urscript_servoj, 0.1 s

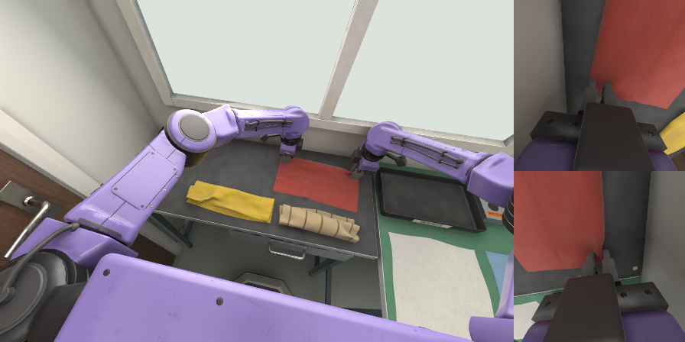R joints 91 35 59 72 -60 -71 -36, 588 -254 815, 2 0 -100, 100 -1 2, 15. L joints 86 -3 57 46 -52 -73 -24, 604 5 816, 7 0 -100, -100 2 -7, 14. Torso joints 777. Base. Head 12 58. Camera 116 15 1478, 52 11 -85, 21 -98 0
servoj([1.5813, 0.6169, 1.0279, 1.2525, -1.0495, -1.2322, -0.6263]) # right
rq_move(214) # right
servoj([1.5082, -0.0603, 0.9951, 0.8045, -0.9036, -1.2673, -0.4105]) # left
rq_move(217) # left
set_torso([0.777])
set_base([0.000, 0.000, 0.0000])
set_head([0.2105, 1.0132])

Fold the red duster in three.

servoj([1.5833, 0.6244, 1.0222, 1.2686, -1.0570, -1.2248, -0.6200]) # right
rq_move(222) # right
servoj([1.5103, -0.0565, 0.9895, 0.8173, -0.9067, -1.2600, -0.3962]) # left
rq_move(224) # left
set_base([0.000, 0.000, -0.0002])
